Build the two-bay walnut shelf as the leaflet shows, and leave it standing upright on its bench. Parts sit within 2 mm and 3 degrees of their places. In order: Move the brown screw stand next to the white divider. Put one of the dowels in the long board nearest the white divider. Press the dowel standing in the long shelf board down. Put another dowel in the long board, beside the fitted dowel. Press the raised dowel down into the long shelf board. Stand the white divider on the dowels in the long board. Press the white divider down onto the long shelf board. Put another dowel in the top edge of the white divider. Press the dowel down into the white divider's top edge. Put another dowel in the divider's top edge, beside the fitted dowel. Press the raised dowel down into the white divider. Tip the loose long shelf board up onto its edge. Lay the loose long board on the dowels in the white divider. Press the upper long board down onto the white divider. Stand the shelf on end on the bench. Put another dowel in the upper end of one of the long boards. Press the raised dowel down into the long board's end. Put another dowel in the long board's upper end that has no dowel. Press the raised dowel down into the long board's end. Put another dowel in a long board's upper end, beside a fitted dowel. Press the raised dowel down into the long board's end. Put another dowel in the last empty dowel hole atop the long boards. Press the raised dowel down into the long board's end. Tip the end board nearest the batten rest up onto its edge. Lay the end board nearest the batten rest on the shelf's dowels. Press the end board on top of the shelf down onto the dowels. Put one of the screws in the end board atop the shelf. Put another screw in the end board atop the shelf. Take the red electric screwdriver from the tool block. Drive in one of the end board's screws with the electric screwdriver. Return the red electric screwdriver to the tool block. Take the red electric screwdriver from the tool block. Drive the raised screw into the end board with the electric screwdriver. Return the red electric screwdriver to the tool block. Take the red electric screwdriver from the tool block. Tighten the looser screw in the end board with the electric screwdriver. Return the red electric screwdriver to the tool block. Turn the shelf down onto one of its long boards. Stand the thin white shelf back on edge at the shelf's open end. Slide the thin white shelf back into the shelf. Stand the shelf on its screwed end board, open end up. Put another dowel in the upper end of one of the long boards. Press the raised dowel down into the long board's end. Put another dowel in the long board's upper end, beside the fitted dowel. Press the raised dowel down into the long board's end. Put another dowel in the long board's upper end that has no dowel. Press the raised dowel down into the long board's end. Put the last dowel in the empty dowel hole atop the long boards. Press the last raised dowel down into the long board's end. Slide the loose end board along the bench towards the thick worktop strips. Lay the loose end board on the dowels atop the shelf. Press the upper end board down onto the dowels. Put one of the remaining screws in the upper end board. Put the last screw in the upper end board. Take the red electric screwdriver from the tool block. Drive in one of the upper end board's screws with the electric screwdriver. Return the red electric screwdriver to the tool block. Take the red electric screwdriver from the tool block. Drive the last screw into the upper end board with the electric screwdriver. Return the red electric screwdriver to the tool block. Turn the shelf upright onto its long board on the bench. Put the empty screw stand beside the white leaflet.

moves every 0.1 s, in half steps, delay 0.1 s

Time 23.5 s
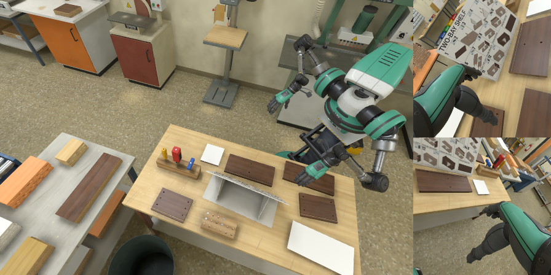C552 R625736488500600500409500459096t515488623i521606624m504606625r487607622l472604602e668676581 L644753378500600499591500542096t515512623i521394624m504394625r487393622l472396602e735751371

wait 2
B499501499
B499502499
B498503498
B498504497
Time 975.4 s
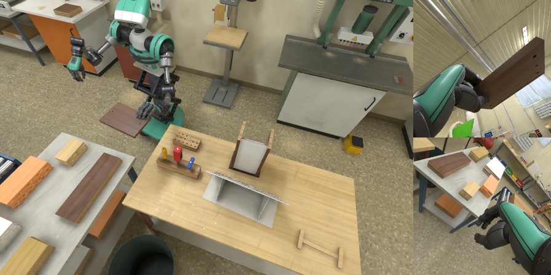C552 R304722537498600497475496403016t515531625i524562626m506562625r490540566l479539559e291736618 L421695429457499410501600498009t515467624i520443625m505443625r488445621l472447608e441754548

L435494536498518500500e490516511
L432494537496518501500e490512511
L434494538496516501500t501452471i499528485m500509496l503505498e490510511
L435494536498516500500e487510510
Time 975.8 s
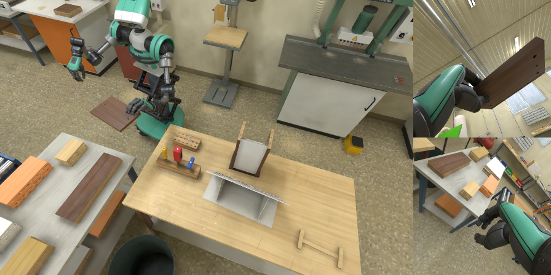C552 R303722537498600497475496403016t515531625i524562626m506562625r490540566l479539559e291736618 L407695437447498416501600497009t515467624i520443625m505443625r488445621l472447608e439757550

L435494536498516500500
L435494536498516502500
L435494536498516502500
L435494536498516500500
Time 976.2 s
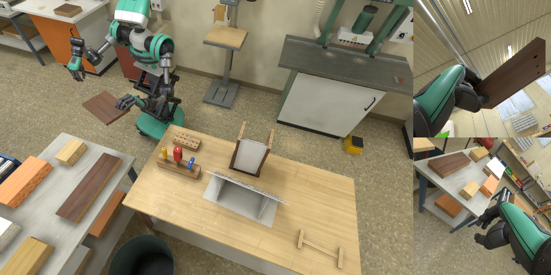C552 R303722537498600497475496403016t515531625i524562626m506562625r490540566l479539559e291736618 L392694445437497422501600495009t515467624i521443625m504443625r488445621l473446608e436759552

L435494536498516500500
L435494536496516499500
L435494536496518499500e475502503
L435494536498516502500e475502503
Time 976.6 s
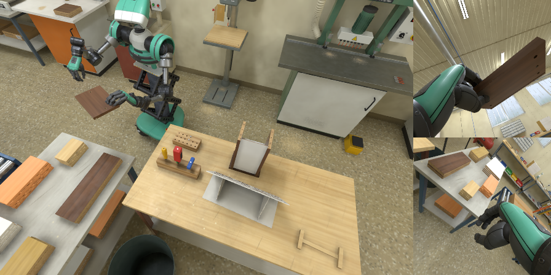C552 R303722537498600497475496403016t515531625i524562626m506562625r490540566l479539559e291736618 L378693452429496430502600493009t515467624i521443625m504443625r488445621l473446608e433760553

L441494533498514502500e479500503
L454494524500512500500e484500502
L476496515
L493498505500502502500
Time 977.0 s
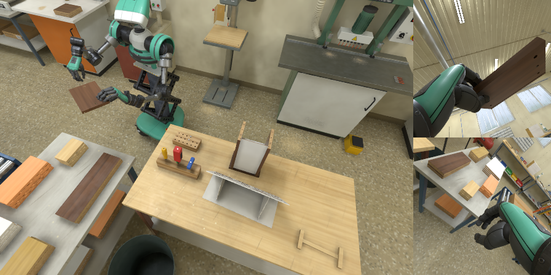C552 R303722537498600497475496403016t515531625i524562626m506562625r490540566l479539559e291736618 L366693458422496437501600492009t515467624i521443625m504443625r488445621l473446608e430760553

hold
hold
B500500501
B500503503
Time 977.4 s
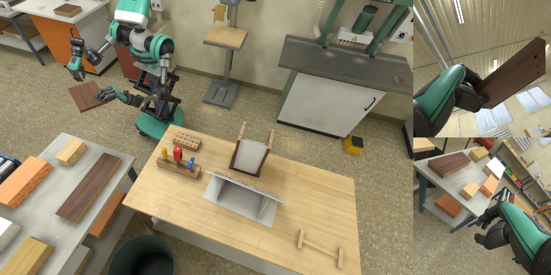C552 R303722537498600497475496403016t515531625i524562626m506562625r490540566l479539559e291736618 L366693459422495437501600492009t515467624i521443625m504443625r488445621l473446608e429760553

B500509506
B501516510
B501523515
B501530519
